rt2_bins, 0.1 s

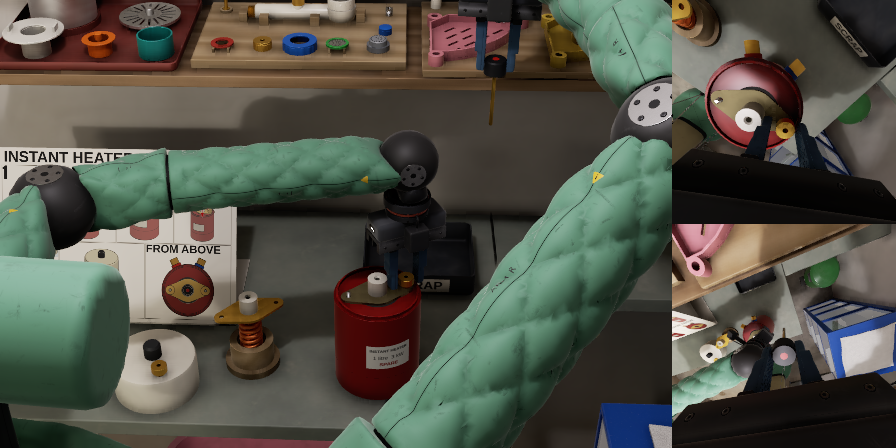R 879 -375 526, 0 1 -100, 0 -100 -1, 30. L 804 -262 189, 0 0 -100, 54 -84 0, 34. Camera -481 -396 1182, 81 15 -57, 17 -98 -2

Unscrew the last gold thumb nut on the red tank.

0 128 128 128 128 128 128 255 128 128 128 128 128 87 177
